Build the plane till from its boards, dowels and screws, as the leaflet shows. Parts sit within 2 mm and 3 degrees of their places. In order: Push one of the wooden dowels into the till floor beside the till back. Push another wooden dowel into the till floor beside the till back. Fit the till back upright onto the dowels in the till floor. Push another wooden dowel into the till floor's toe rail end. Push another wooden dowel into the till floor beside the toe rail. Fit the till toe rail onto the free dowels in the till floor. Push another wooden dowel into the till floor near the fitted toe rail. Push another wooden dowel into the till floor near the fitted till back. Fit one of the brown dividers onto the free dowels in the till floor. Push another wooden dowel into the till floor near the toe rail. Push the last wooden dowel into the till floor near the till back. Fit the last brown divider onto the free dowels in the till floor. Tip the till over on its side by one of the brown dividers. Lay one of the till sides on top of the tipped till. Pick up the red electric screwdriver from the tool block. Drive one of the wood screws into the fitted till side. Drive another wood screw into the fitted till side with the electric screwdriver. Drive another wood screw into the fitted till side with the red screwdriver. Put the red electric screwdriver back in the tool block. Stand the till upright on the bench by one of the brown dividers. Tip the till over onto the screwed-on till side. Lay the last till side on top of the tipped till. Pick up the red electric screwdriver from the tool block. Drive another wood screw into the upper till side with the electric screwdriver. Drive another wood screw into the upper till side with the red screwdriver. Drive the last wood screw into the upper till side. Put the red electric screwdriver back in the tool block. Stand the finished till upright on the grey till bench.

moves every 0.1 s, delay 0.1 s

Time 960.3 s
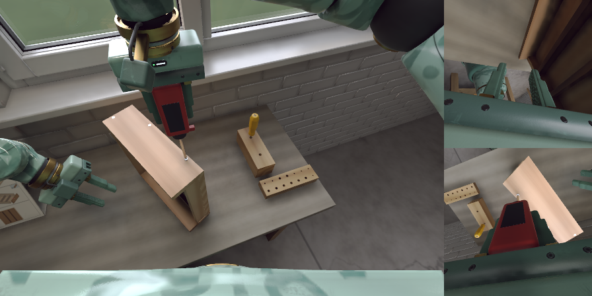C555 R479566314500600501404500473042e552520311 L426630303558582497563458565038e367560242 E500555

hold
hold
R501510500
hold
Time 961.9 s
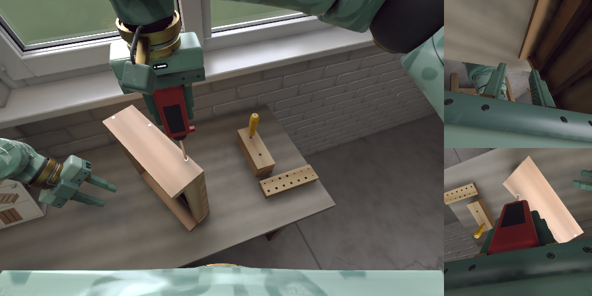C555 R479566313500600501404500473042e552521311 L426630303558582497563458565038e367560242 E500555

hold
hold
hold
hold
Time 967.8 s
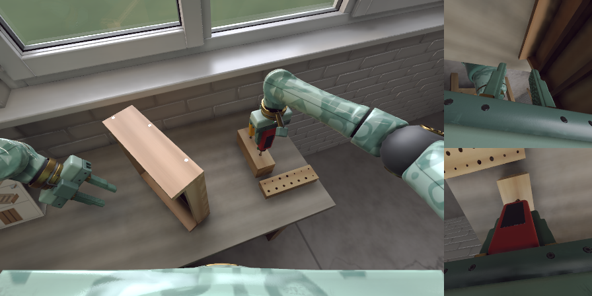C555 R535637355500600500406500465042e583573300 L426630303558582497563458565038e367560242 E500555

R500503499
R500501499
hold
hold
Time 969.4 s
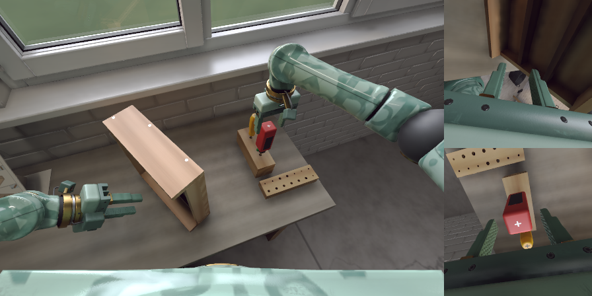C555 R537619354500600500406500465070e588565302 L446631299569564534551424540038e366560233 E500555

R531487483499503500500 L500495513515490495500e505512484
R539494480499504500500 L500495513514489495500e508518479
R542497478499505500500 L499496514514489496500
R537498481500504500500 L499496514514490496500e505511497
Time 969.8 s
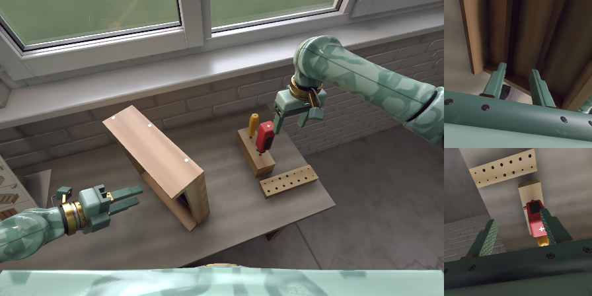C555 R550613347500600500405500470070e601562297 L446629304566549557540413530038e368564226 E500555

R528499485499503500500 L499496513514491494500e502506507
R515500492 L500496514513493491500e501506514
L502497515511496488500
L503497516509499486500
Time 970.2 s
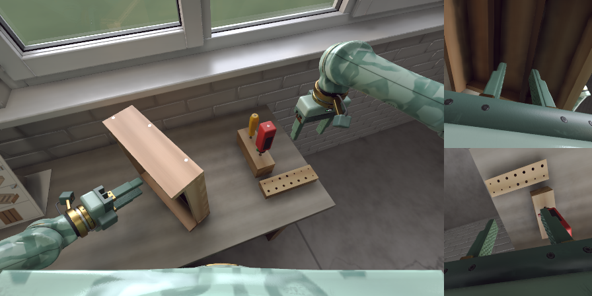C555 R560613342499600500404499474070e611560290 L446628311562530572528405516038e370568228 E500555

L505498516508502484500
L507499517507504485500
L509499517506504487500
L509499514504502492500
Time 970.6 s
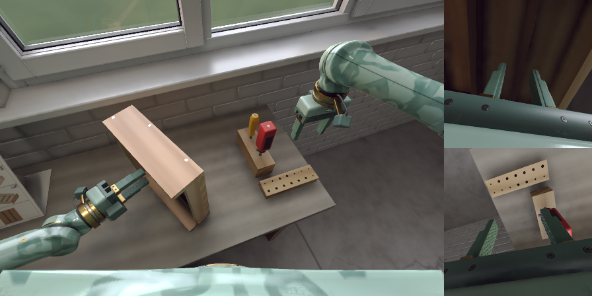C555 R560613342500600500404500474070e611560290 L448627319568506573505400503038e374577237 E500555

L508499511502501495500
L505500506
hold
hold
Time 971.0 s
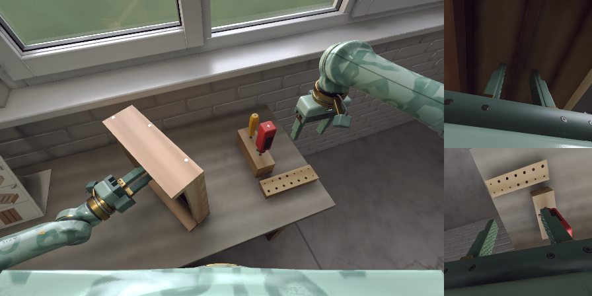C555 R560613342500600500404500474070e611560290 L451627322569501572500400501038e376580240 E500555

hold
hold
hold
L499499500
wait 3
L503500503
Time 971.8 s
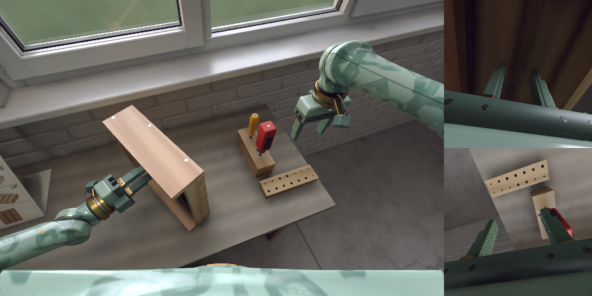C555 R560613342500600499404500474070e611560290 L450627322569501572500400501038e376580240 E500555

L507500506
L512500510
L514500513501500500500
L513501513
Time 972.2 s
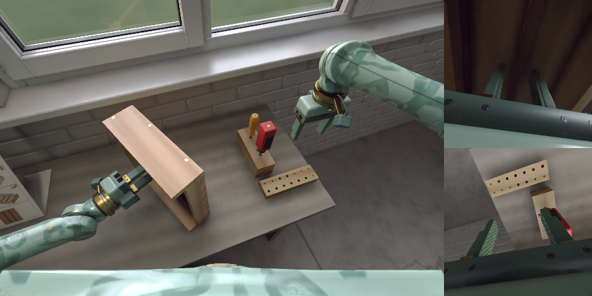C555 R560613342500600500404500474070e611560290 L454627326569501572500400501038e378582241 E500555

L510500510
L507500506
L504499504
L502500502
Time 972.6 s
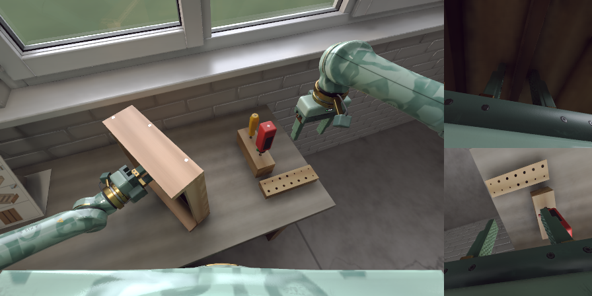C555 R560613342500600500404500474070e611560290 L458627330569501572500400501038e381586244 E500555

L501500500
hold
L500500499500500500462
hold
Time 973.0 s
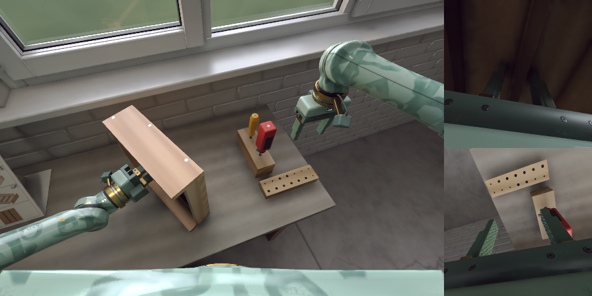C555 R560613342500600500404500474070e611560290 L458627330569501572500400501038e381586244 E500555

hold
hold
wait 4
L500500500
L501499500499500501500
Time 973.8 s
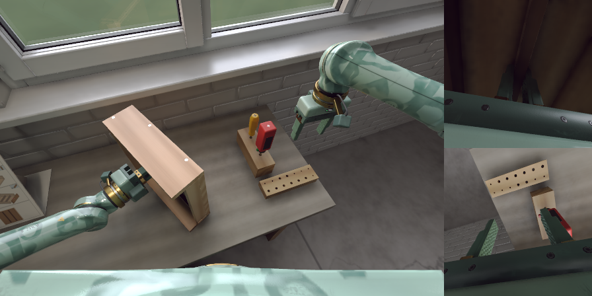C555 R560613342500600500404500474070e611560290 L458627330569500572500400501014e381586245 E500555

L504496502498500502500
L509494504496501505500
L517494508492502508500
L523495509490504511500
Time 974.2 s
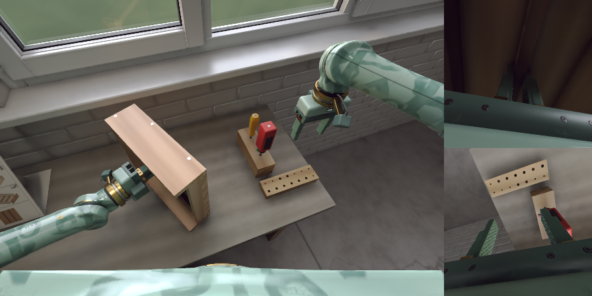C555 R560613342500600499404500474070e611560290 L460626331569506572504400505014e381585244 E500555

L526497509488506513500
L526499508488508514500
L524501508489508514500
L521499507490509514500
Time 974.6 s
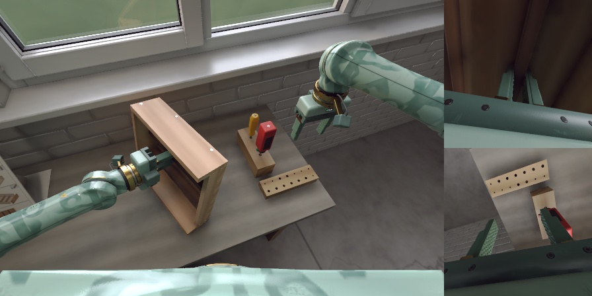C555 R560613342500600500404500474070e611560290 L470627335571532563523405522014e384587251 E500555

L520501506490510514500
L519503507491510514500
L518504507492509514500
L517507505493509515500
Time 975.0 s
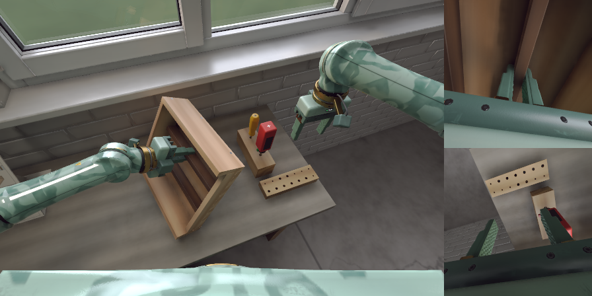C555 R560613342500600499404500474070e611560290 L479631338569557545547418533014e388583266 E500555

L515510504493508516500
L513512503494508516500
L512515502494507518500
L511519501493507519500
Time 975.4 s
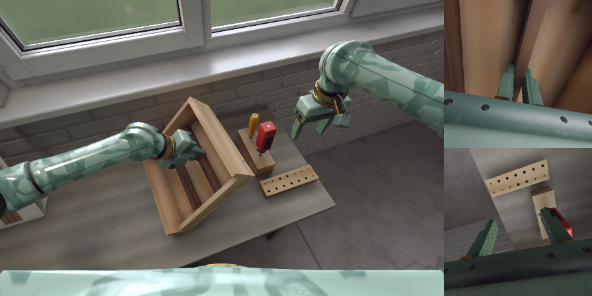C555 R560613342500600499404500474070e611560290 L486638340559576528568435534014e398583279 E500555

L510523501493505519500
L509526501493504520500
L507528501494502520500
L506529501495501518500
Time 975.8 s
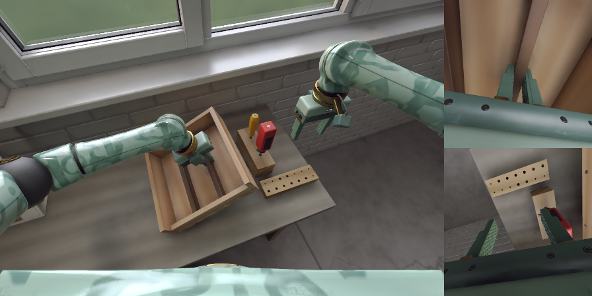C555 R560613342500600499404500474070e611560290 L491650340537592513586461534014e414582291 E500555

L504528501495501517500
L503526501496500515500
L502523501497500512500
L501520500498500510500
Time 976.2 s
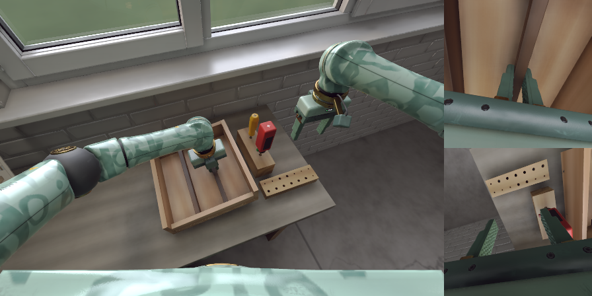C555 R560613342500600499404500474070e611560290 L494663341512599503593488535014e435583295 E500555

L501514500499500506500
L500509499500500503500
L499506499501500501500
hold
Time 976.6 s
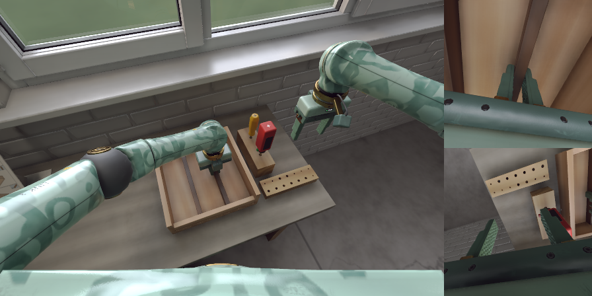C555 R560613343500600500404500474070e611560290 L495669342501600498594500535014e448584296 E500555

hold
hold
L499505499
L499503499
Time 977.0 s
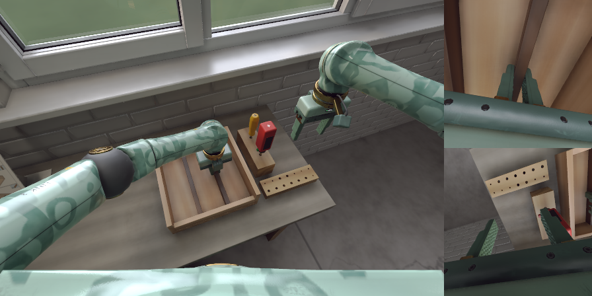C555 R560613343500600500404500474070e611560290 L495669342500600498594500535014e448584296 E500555

L499500499
L500501499500500500524
L500499500
L500495500
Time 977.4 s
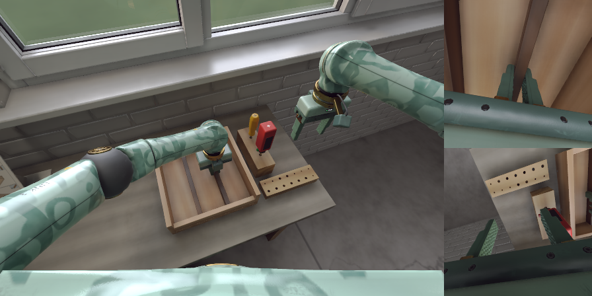C555 R560613342500600499404500474070e611560290 L495669341500600498594500535029e448584296 E500555

L498487499
L497476498
L492467497500500498500
L485463495500501496500e459488507
